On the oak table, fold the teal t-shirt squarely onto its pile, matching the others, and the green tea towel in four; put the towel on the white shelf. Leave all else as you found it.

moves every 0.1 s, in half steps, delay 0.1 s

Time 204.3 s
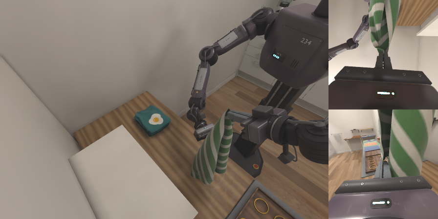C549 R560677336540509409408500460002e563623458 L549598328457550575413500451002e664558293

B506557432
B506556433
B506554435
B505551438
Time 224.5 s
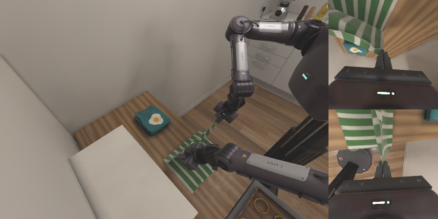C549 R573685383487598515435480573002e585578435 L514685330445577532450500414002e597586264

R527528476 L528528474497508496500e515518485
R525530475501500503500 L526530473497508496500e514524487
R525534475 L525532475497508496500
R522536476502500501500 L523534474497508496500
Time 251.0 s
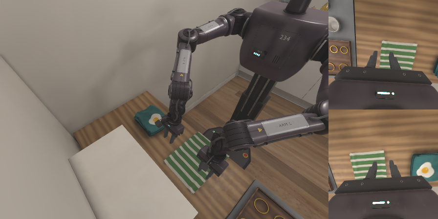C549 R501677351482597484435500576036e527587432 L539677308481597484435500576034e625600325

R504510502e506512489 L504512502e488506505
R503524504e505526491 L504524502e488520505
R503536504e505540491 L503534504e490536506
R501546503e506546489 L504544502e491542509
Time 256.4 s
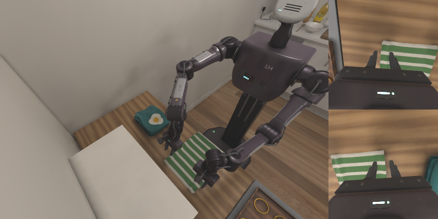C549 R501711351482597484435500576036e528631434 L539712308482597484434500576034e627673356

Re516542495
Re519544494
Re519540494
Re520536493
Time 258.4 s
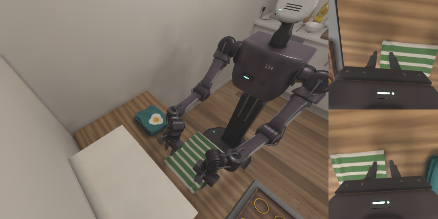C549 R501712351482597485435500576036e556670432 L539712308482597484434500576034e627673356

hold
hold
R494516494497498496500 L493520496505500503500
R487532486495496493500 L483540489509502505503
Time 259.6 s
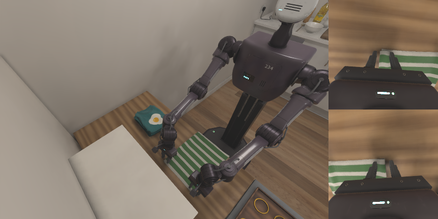C549 R497728347490598482433507574036e550664430 L533729304479598494436491576037e623666350

R501514503 L504510502
R504506502 L504506502500500500500
R505504503 L505506503
L503502504
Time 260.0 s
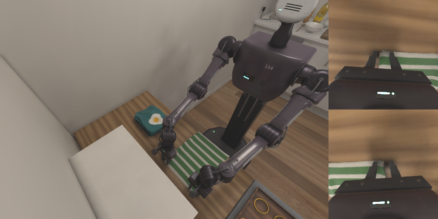C549 R496731346490598482433507574036e549663429 L533731304479598494436491576037e622665350

R503502504
hold
hold
R504502502500500500496 L503502504500500500495
R504502500500500500492 L502502505500500500490
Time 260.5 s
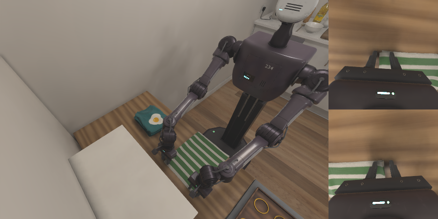C549 R496731346490598482433507574035e549663429 L533731304479598494436491576037e622664350

R505502498 L499502506
R508502498498500499487 L498502508502500501486
R508502498
R504502500500500500496 L499500506502500501494
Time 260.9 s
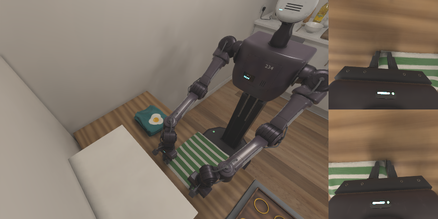C549 R497731346490598482434507574023e549663429 L532731304479598494436491576023e622664350

L498502508
R506502501500500500494 L499502506502500501495
R507502499
R504502500500500500496 L502502505500500500496
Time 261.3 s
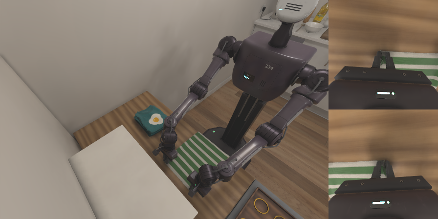C549 R497731345490598482434507574013e550663429 L531731305479598495436490576013e621664350

R504502500
R505502498500498500497 L500502504500500500497
R507502499 L500502504
R507502499500500500500 L502504505
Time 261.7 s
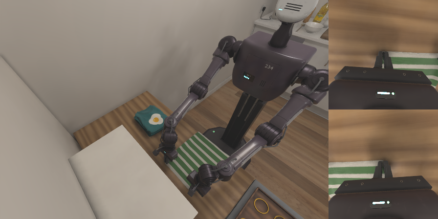C549 R498731345490598482433507574006e550662428 L531731306478597495436490577005e621664350

R507502499
R507502499 L503504506503500499500
hold
L504500505500500500500
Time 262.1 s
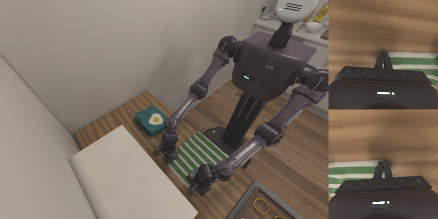C549 R498731344490598482433507574006e550663428 L531731306478598496436489576004e621664350

R510494507499500502500 L509494509497500501500
R514484512499500506500 L514484512495498502495
R517476514499500506495 L517476514492498502500
R517472514497502505500 L517472514492500502500
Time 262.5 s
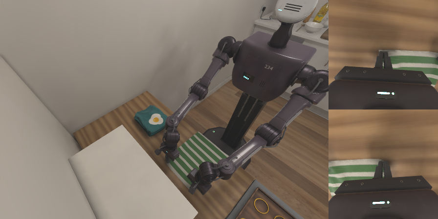C549 R500729346487597481433505574004e551666431 L532729308478597493436491576003e623667352

R516476513499502506500 L516476513493500501500
R514480512499500506500 L512478511493498501500
R507486508 L510488507
R503496504499500502500
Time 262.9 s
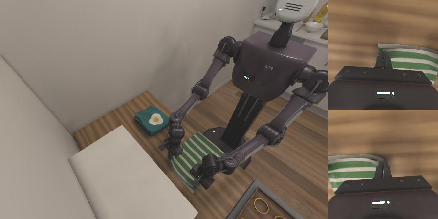C549 R503725348483597480433504575002e555671435 L535724310477596487435495576002e628673355

R502498501
hold
hold
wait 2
R494508494502500496500 L494508494501500498500
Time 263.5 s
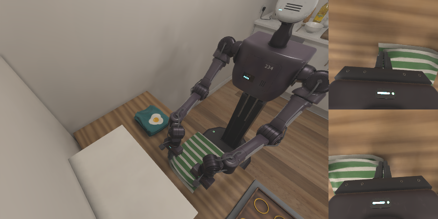C549 R503724348482596480433503575002e555672436 L535725310477596487435495576002e629673355

R486520488506500494500 L484518487503500495500
R485520485506500494500 L482520483504500493500
R486518488505500496500 L486518488503500495500
R492512493 L492510493502500496500
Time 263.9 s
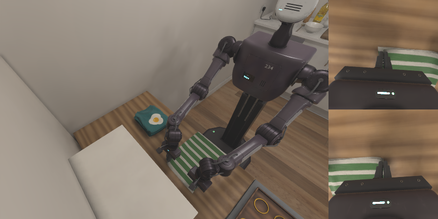C549 R500728346486598483434503575002e552666431 L532728308480597489435495576002e624668352

R496504498501500498500 L497506496500500496510
R500502500 L501500498499500497506
R502500501 L505498498499498497514
L509498496499498497500
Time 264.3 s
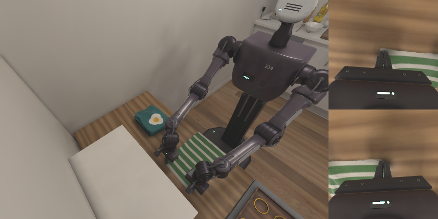C549 R498730344488598485434504575002e550662428 L530730306483598490435497576006e620663351

L509496496497500496512
L508496498497500496500
L505494498499500497519
L504490500
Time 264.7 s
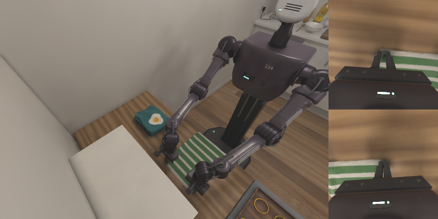C549 R498731344488598485434504575002e550662428 L532730305486598489434499575023e620662350

L502484505501500498500
L500478509
L499474511501500498500
L501484507
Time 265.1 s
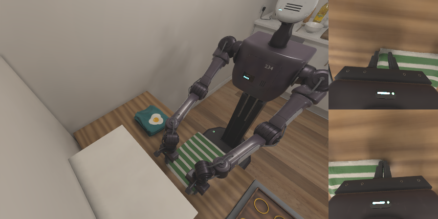C549 R498731344488598485434504575002e550662428 L531727305487599489434500575027e619662350

hold
R504500502
hold
hold
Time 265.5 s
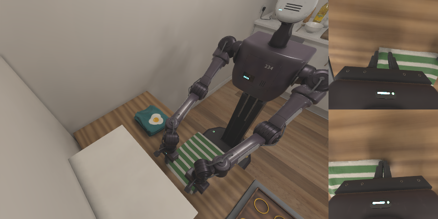C549 R498731344488598485434504575002e550662428 L531725306488599489434500575027e618661350

L499504506502500501500
L494512511503500499500
L492514511
L493512510501500498500
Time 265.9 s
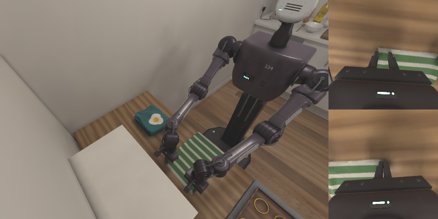C549 R498731344488598485434503575002e550662428 L530727307488599491434499576027e617660350

L498510508
L503508504
L506510501
L504508502499500502497
